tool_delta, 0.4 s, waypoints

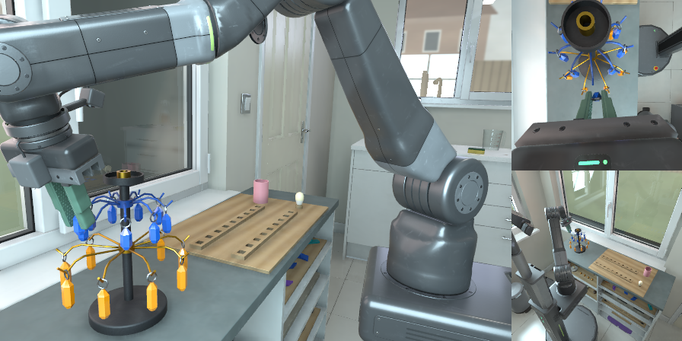R -243 169 474, 12 94 32, 95 -1 -32, 16. Base. Camera 381, 1 19 98, 100 -3 0

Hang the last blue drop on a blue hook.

R504495510501500501484 B500500500
